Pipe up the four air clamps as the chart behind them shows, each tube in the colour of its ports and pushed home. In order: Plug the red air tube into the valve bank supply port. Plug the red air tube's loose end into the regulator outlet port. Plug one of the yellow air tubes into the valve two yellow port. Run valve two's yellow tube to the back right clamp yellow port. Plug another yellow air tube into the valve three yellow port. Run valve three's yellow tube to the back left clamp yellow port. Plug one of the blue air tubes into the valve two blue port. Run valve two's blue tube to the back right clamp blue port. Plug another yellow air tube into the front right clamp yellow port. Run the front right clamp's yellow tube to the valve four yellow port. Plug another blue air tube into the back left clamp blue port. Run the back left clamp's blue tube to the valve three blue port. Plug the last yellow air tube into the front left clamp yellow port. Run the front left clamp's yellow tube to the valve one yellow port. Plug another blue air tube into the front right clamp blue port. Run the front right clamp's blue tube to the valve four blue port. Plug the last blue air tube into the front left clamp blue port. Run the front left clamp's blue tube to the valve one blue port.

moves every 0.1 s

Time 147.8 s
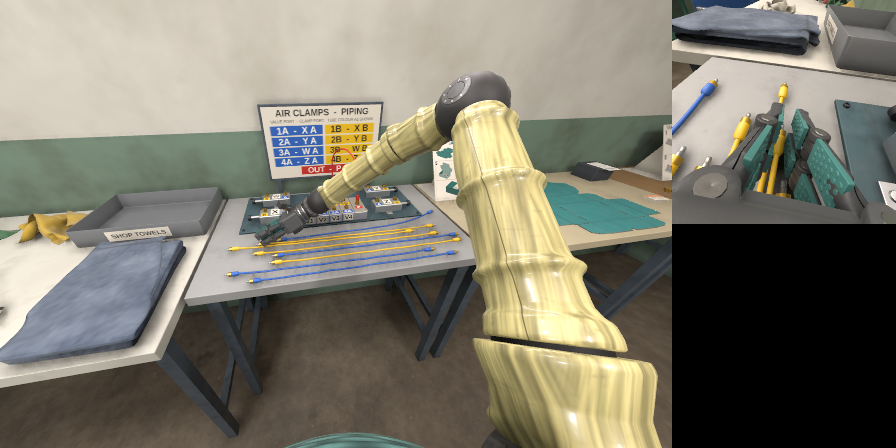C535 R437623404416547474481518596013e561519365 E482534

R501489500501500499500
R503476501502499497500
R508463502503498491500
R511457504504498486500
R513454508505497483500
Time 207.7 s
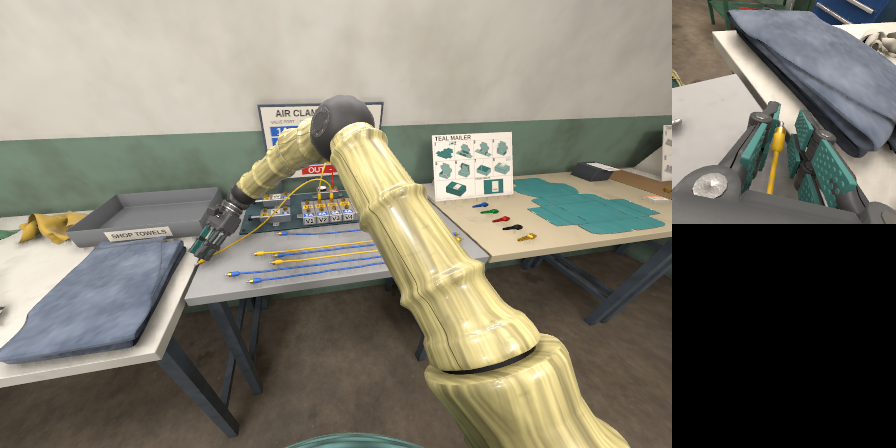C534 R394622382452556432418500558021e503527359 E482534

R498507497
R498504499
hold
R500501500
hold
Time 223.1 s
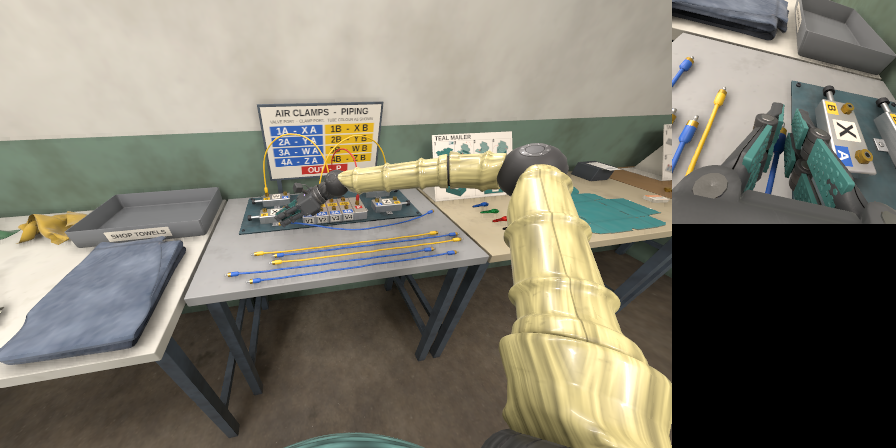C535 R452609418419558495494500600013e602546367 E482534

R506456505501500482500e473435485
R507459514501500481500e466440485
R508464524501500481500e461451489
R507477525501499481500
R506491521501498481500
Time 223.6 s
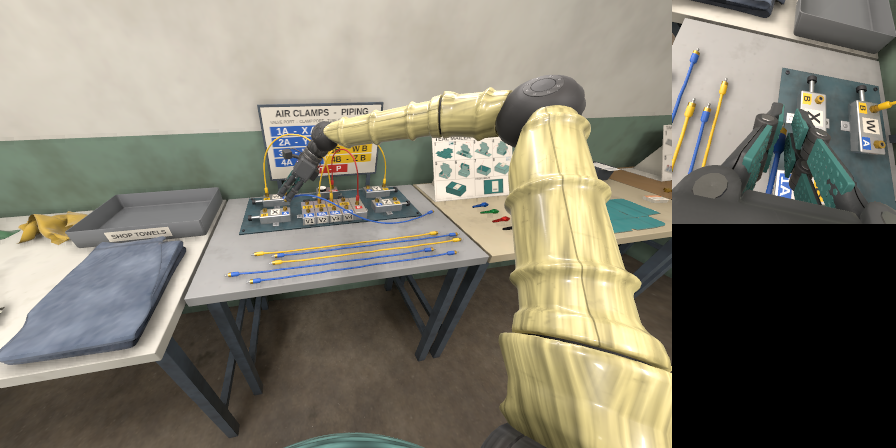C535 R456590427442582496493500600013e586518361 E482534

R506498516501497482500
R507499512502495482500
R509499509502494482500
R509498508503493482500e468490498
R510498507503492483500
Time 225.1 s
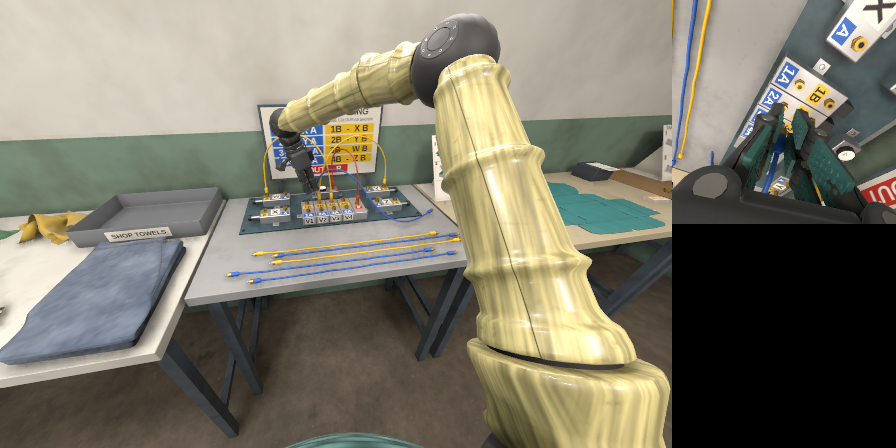C535 R475593442529595515454499589013e542502354 E482534

R515515507508494485500
R509511505505496490500
R503504501
hold
hold
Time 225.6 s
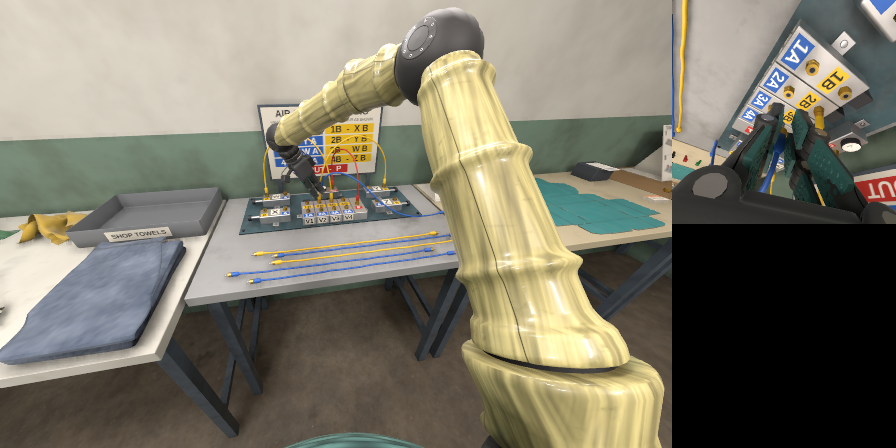C535 R479597444541588525449500586013e537502353 E482534

hold
R497513498499500501500
R496525497
R496528498499499501500e498512508
R497521498e501510507
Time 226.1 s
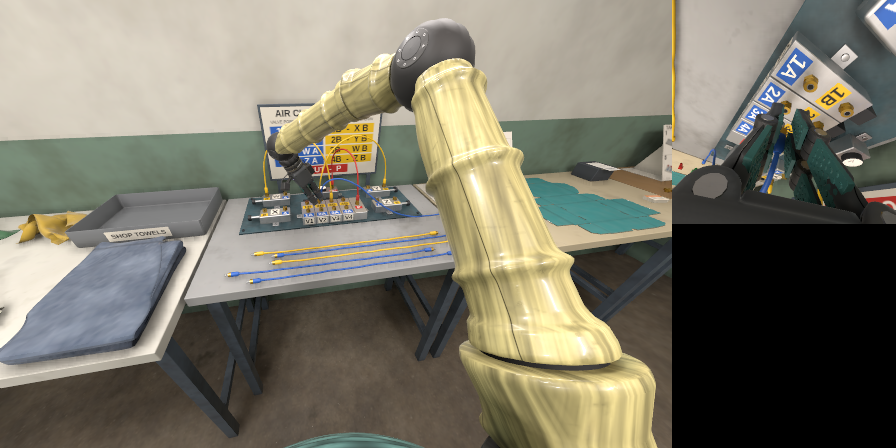C535 R478605443540589524448500586013e536505355 E482534

R500514498499500500500
R500508499
R499506499
R500505499
hold
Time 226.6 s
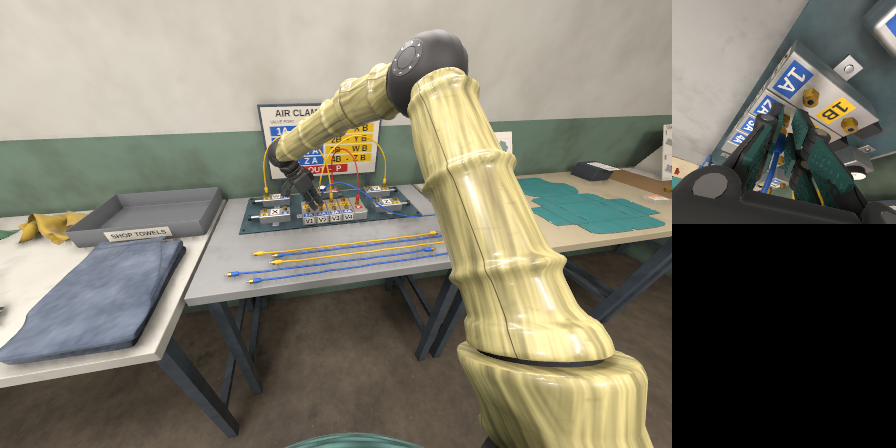C534 R478610443540589523448501586013e535507356 E482534

hold
hold
hold
hold
R501507500
R501512501
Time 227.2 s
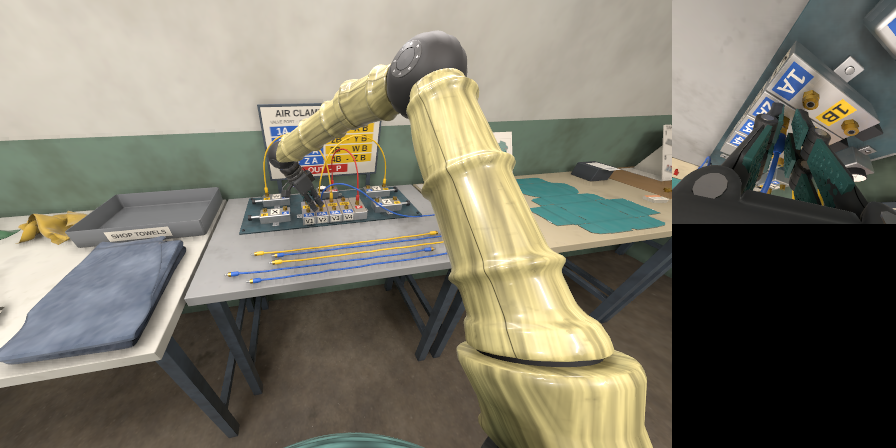C534 R478611443540589524448501586013e535507357 E482534

R502514501
R502515501499500501500
R501512501
R499512500
R500512500
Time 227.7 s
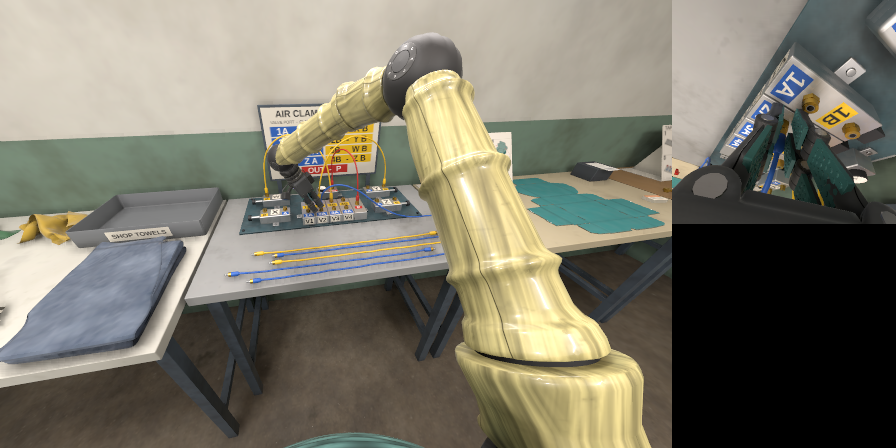C534 R478612443541588524448500586013e533508357 E482534

R501511501
R501505501e508504504
R500499500
R500498500
hold
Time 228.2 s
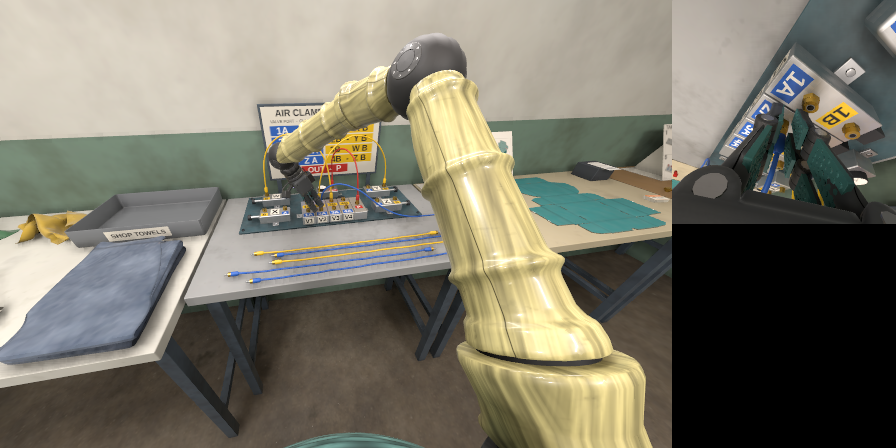C535 R478612443539589523448501586013e535508357 E482534

hold
R500499500500500500514
hold
hold
hold
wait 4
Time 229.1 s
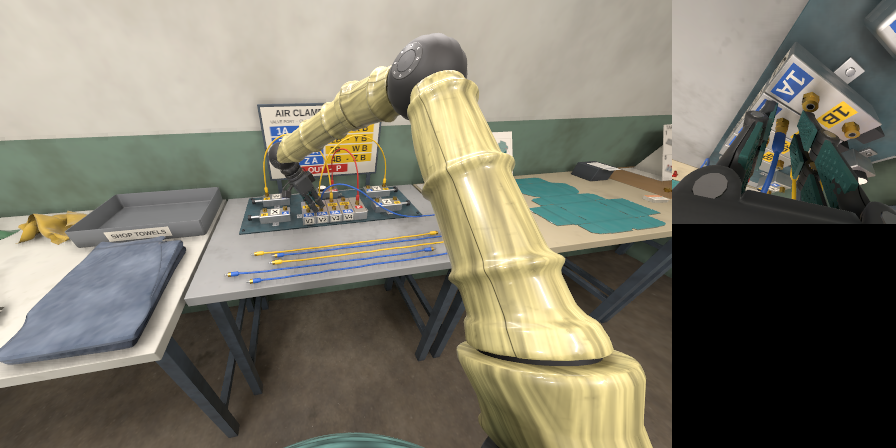C535 R478612443539589523448501586027e536508357 E482534

R495490493500492500500
R490480487500484500500
R484471477500481500500e514478485
R480469472498481500500
R481474471495482499500
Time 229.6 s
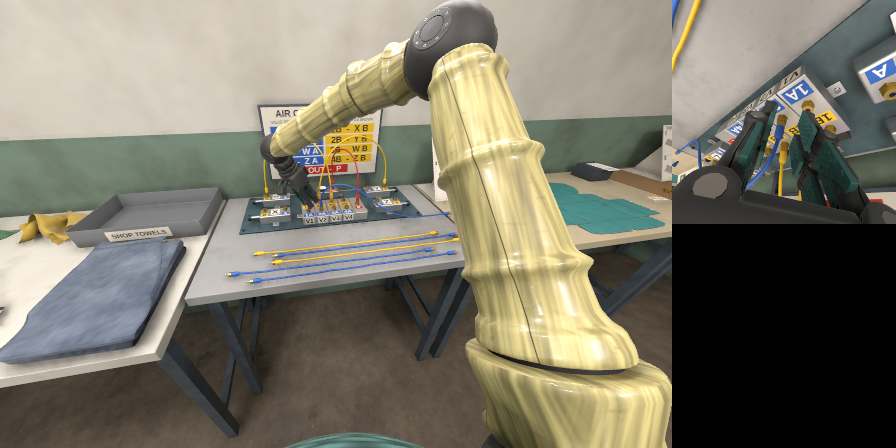C534 R472602434533589532428502569027e541499351 E482534

R484478470492484497500
R496484476490486495500
R511490484488486494500e518500501
R528496492487487494500e528504505
R539499496487487494500e532504505
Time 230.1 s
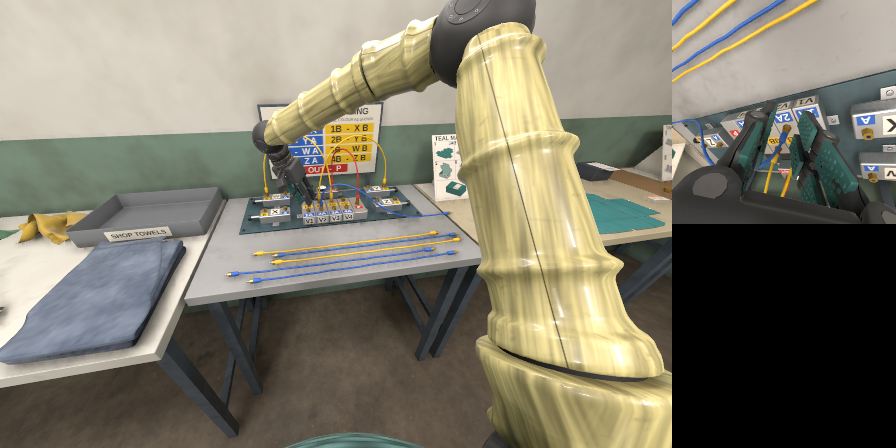C535 R474594423533591524413520544027e549495348 E482534

R542499497488487493500e533504504
R542498497488488493500e531505503
R542498498488488493500e530505501
R543498498488487493500e529505500
R543498498488487493500e527504500
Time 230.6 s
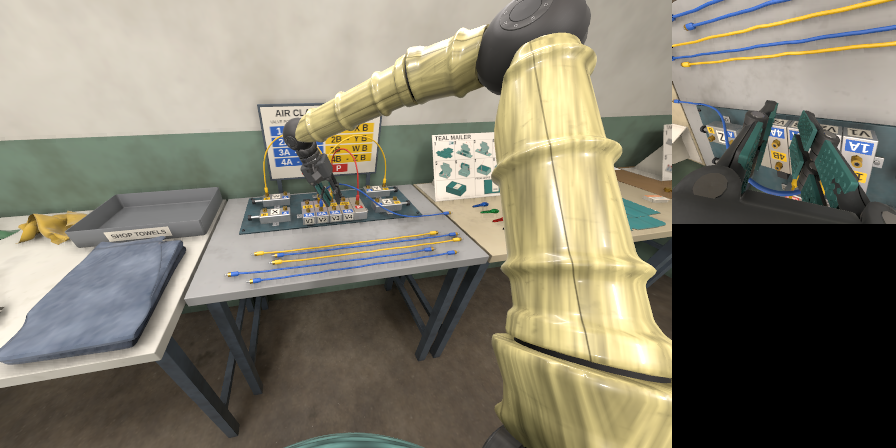C535 R498593422540591513409538515027e567498349 E482534

R542498499488488493500e525504500
R542499499488488493500e525505499
R543499498488487493500e524505498
R542498498488487493500e523505497
R541498499488488493500e521504497
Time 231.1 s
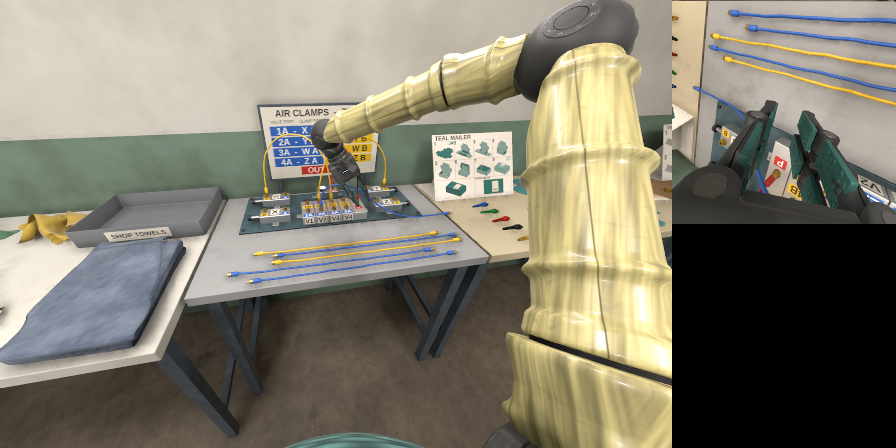C535 R521592422549587504415549483027e581500349 E482534

R542498499488488493500e521504497
R542498500488487493500e521504496
R542498499488487493500e520504495
R540499500488487493500e519504495
R539500504488487493500e516505497
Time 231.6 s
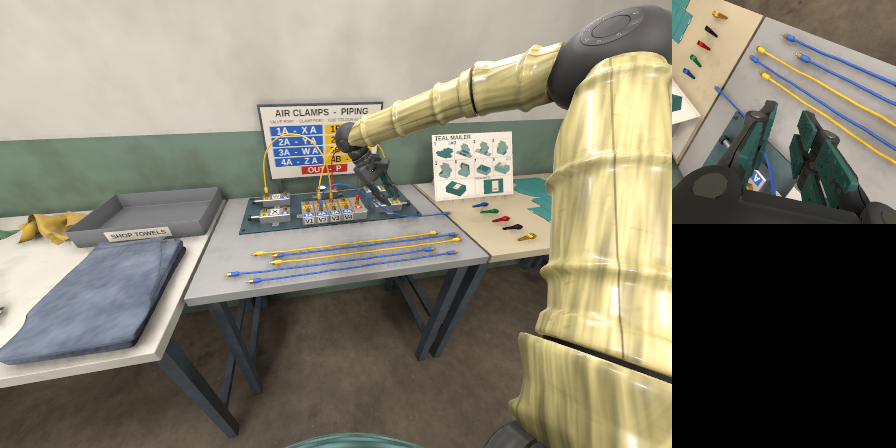C535 R545591422560580499429552452027e593503346 E482534

R539502508488487493500e514506499
R537505513489487493500e510507502
R536507516489487493500e507509504
R535508519488487493500e504510506
R535509520488487493500e503510507
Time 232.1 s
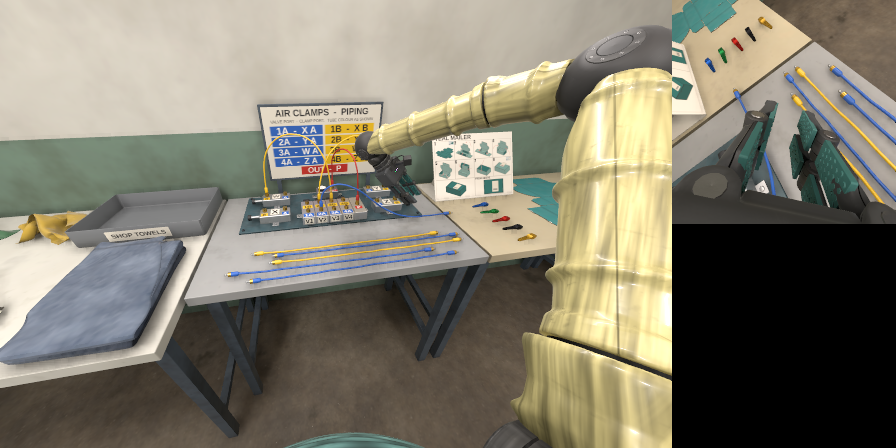C535 R565594430570571498451545426027e599507348 E482534

R534509521489487493500e503510506
R534510520489487493500e503510506
R534510521489487494500e503510506
R534509521489487494500e503509505
R534509521489486493500e503509505
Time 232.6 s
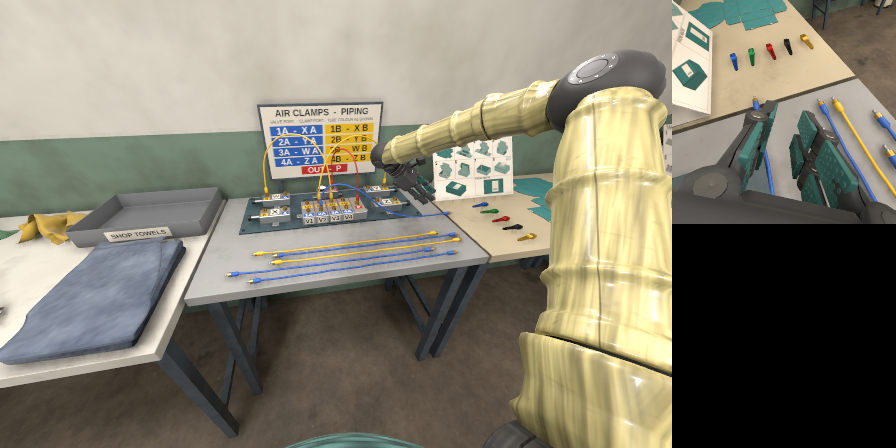C535 R585600442578562500476531408027e601513351 E482534

R534510520489486493500e503509505
R534510520489487493500e503509505
R533511520489487494500e503509505
R531515519489487494500e503510505
R527520516490487494500e503512506
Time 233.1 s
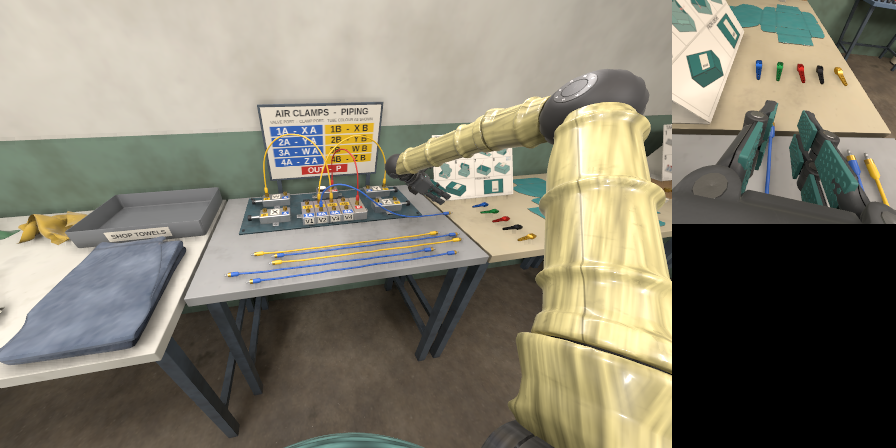C535 R603607453585553508502511401027e602519354 E482534

R522526511492489495500e503513507
R516529506493491496500e501513507
R508519503e499508505
Re501503501
R498498499501499500500
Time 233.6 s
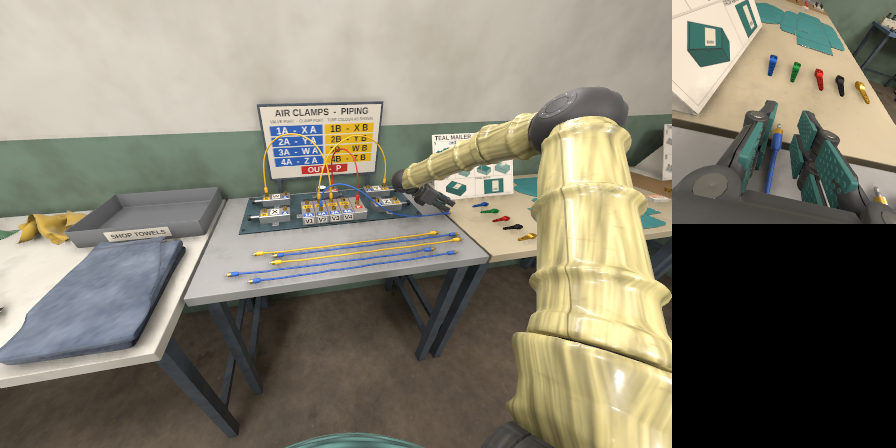C535 R611617457586549513515500401027e603524357 E482534

hold
hold
R505506501499498505494
R509510502498496510500
R509511501499497508500
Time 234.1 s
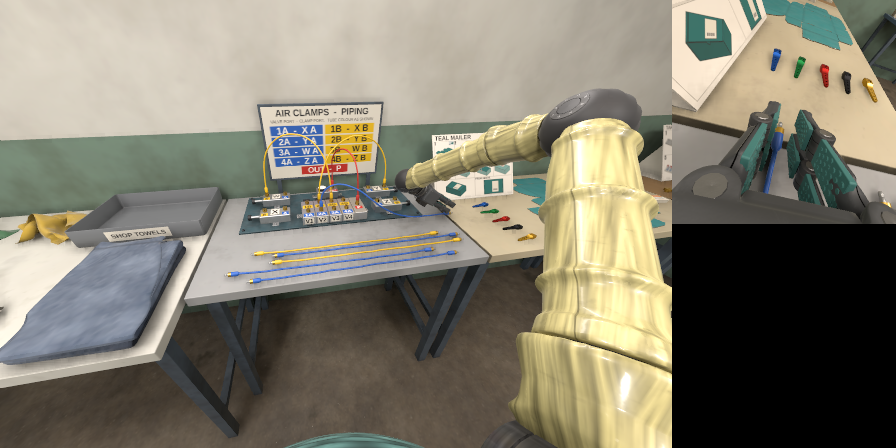C535 R613620457582555516519500402021e608525355 E482534

R504508501499499504500
R500504501
R500500499
hold
hold
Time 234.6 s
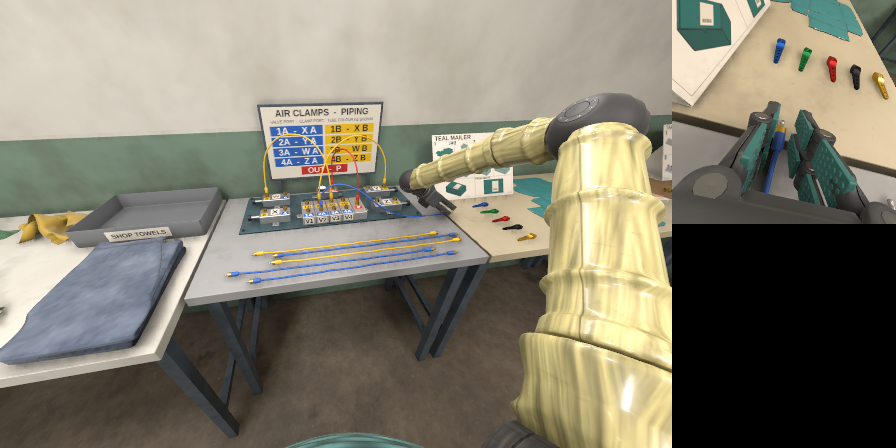C535 R614622457580558516520499402021e610526354 E482534

R499499500
hold
R499498500
R499498500
R499498499
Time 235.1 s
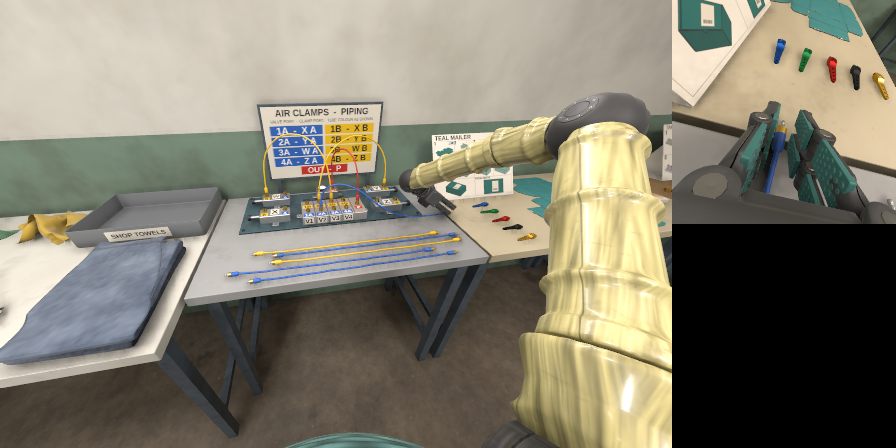C535 R614622457580558516520499402021e610526354 E482534

hold
hold
R499499500
R499499500501500500479
hold
R500499499500500500500
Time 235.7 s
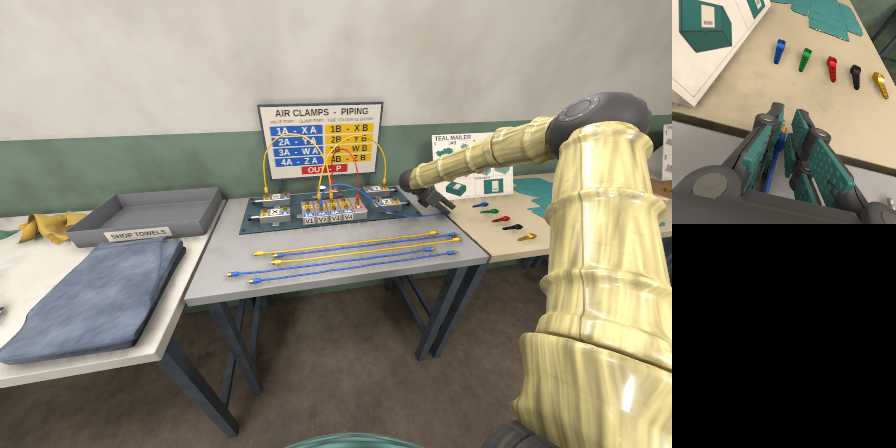C535 R614622457580558516520500402013e610525354 E482534

hold
R499492500500500501500e504499497
R499480500500501503500e508495492
R499472499499503508500e512493489
R497474499498506514500e516497488
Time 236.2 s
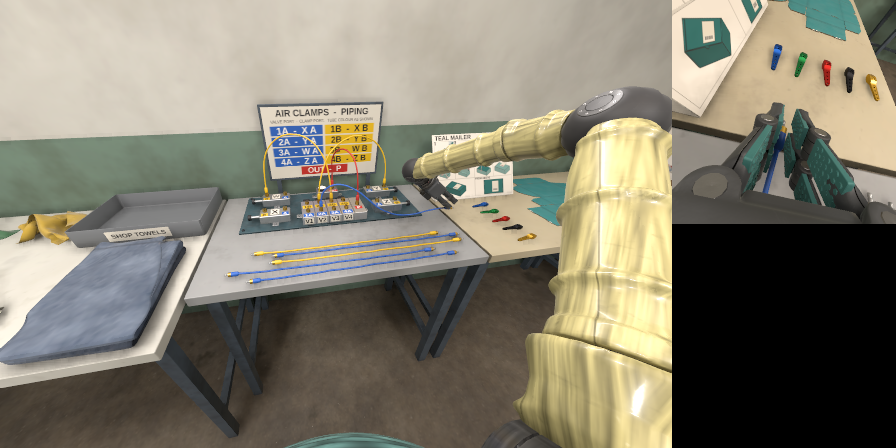C535 R613613457575565513517500401013e613524351 E482534

R497477499498507517500
R498481499498507518500
R498482499498507518500
R496482499499507518500
R497483498500507518500e519508491
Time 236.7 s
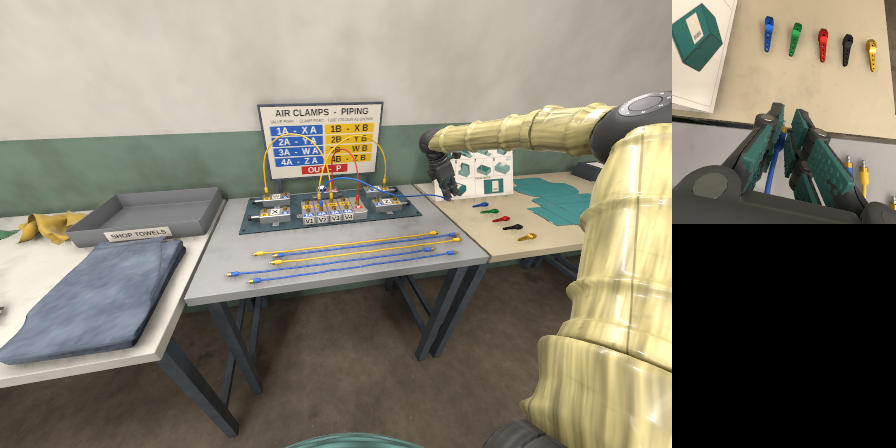C535 R612603457550587502503500400013e622524346 E482534

R497483498500507518500e519510491
R498483498501507518500
R497483498501507518500
R496483497501507518500
R496484497502507518500
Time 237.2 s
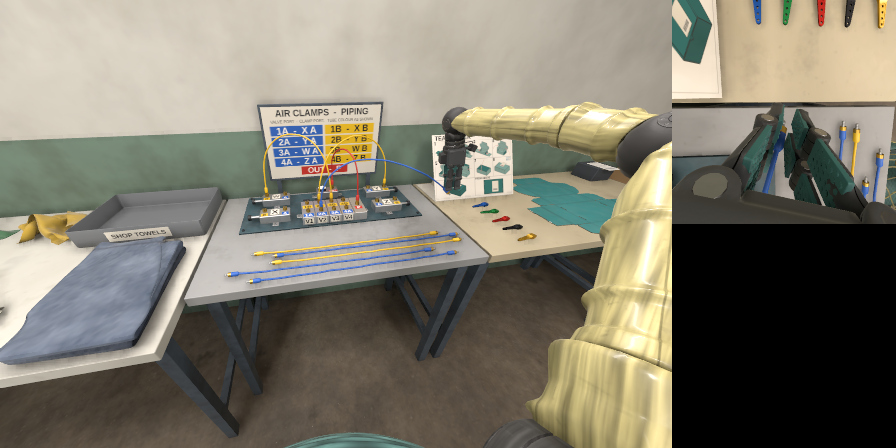C535 R611594456518598498490500401013e631529341 E482534

R496484497503507518500
R496485497503507518500
R494486497504508518500
R491487496504508518500
R484490494504508518500e523519485
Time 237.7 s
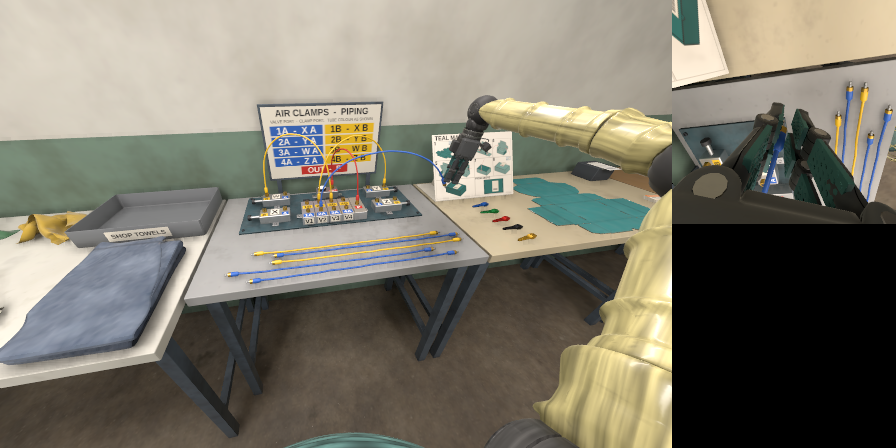C535 R607586454484599505475501403013e642535334 E482534

R475496492505509517500
R464502491505510516500
R456503489506511515500
R450503487505513512500
R445504486504514509500
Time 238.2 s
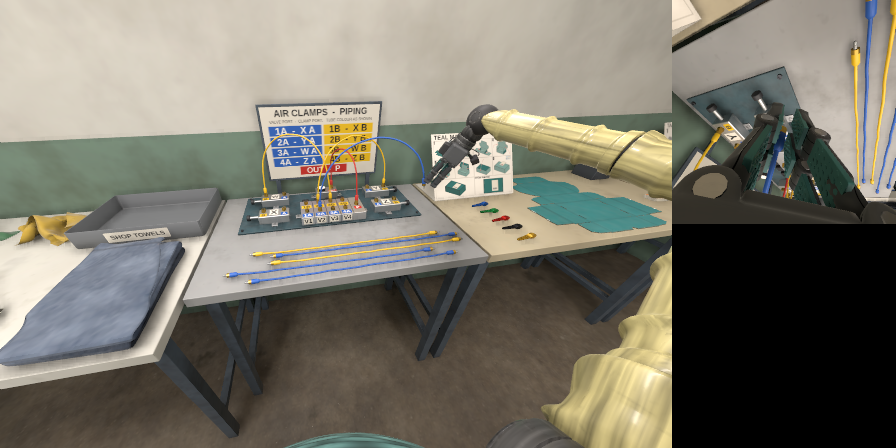C535 R585588448461590520455500411013e651543325 E482534

R441504488504514506500e504501495
R440503493503514503500e495493503
R446503506501516501500e482482514
R460505527500516500500e470476524
R473508543500515499500e463479531
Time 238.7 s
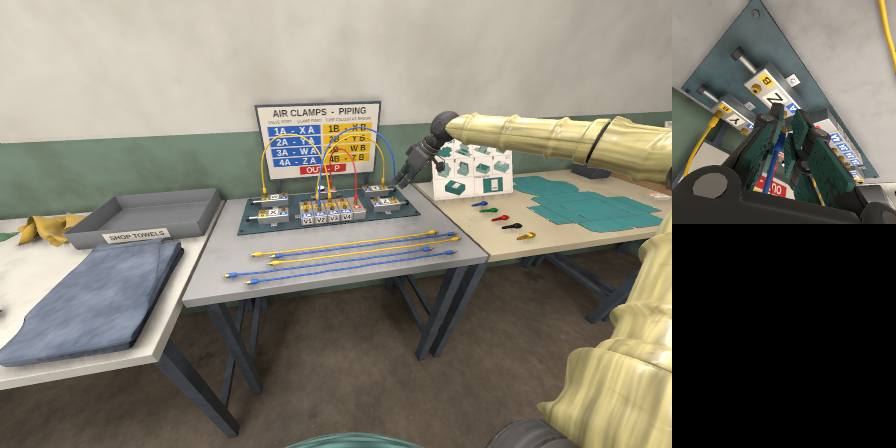C535 R558590453465588532432499427013e643534330 E482534

R482510550501515499500e462486533
R486510553501513500500
R487510553501510500500
R482510552501506500500
R473506548502503499500e454506536
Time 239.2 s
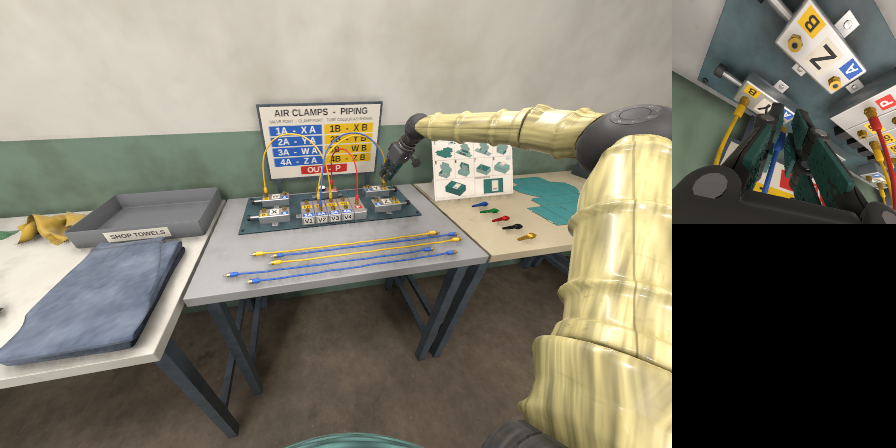C535 R549595481471588538420499440013e620529349 E482534

R469504543e455510534
R472504538
R481503528
R491503513
hold
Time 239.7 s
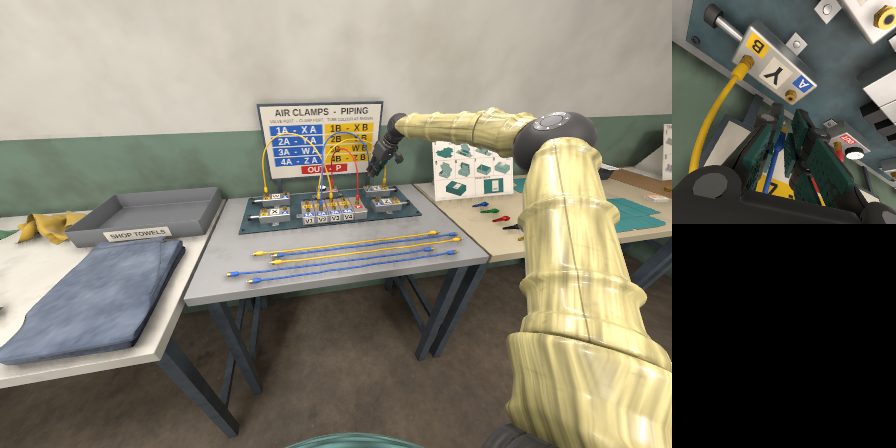C535 R539596495472588539419500441013e602533362 E482534

hold
hold
hold
hold
R500500500
